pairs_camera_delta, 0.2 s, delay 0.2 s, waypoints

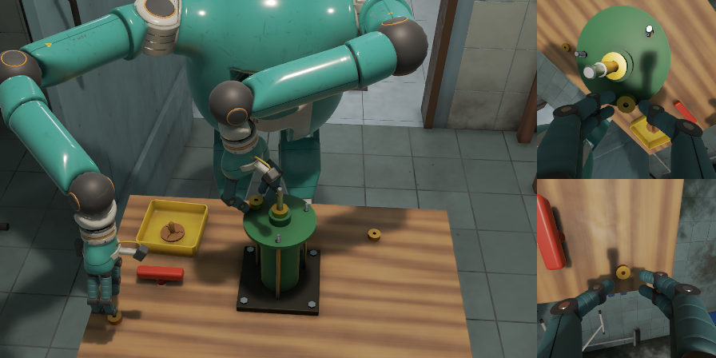R -290 219 1219, 0 83 55, -8 55 -83, 33, tips 0 -25 145, 12 25 147, -12 24 147. L -25 35 1214, 14 65 74, -78 54 -33, 32, tips 0 25 145, 12 -23 146, -12 -24 147. Base. Camera 1049, -1 -74 -67

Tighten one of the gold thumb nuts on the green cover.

R: position x=+0 y=+0 z=+1 grip=-1 thumb thumb_x=+0 thumb_y=+0 thumb_z=+0 index index_x=+0 index_y=-1 index_z=-1 middle middle_x=+0 middle_y=+1 middle_z=+0 | L: position x=+1 y=+2 z=+0 rotation rx=-1.4 ry=-39.3 rz=-35.6 grip=-1 thumb thumb_x=+0 thumb_y=+0 thumb_z=+0 index index_x=+0 index_y=+0 index_z=+0 middle middle_x=+0 middle_y=+0 middle_z=+0 | base forward=+0 left=+0 turn_left=+0.0
